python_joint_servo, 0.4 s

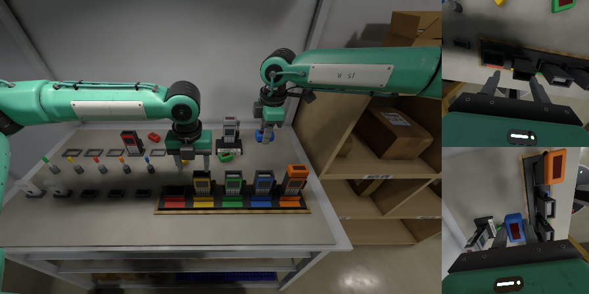R joints 113 28 -107 98 -71 82 -29, 584 -100 217, 1 0 -100, -100 -8 -1, 32. L joints 102 37 -94 119 99 -88 86, 474 108 178, 0 0 -100, 7 -100 0, 64. Torso joints 614. Base. Camera 140 5 571, 73 5 -68, 7 -100 0
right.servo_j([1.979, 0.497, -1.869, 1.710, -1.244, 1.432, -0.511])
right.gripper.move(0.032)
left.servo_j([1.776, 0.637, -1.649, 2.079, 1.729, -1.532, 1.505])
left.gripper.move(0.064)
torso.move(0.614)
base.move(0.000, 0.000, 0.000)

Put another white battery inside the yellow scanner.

right.servo_j([2.030, 0.577, -1.877, 1.970, -1.245, 1.391, -0.344])
right.gripper.move(0.000)
left.servo_j([1.779, 0.897, -1.669, 2.154, 1.709, -1.556, 1.322])
left.gripper.move(0.052)
torso.move(0.613)
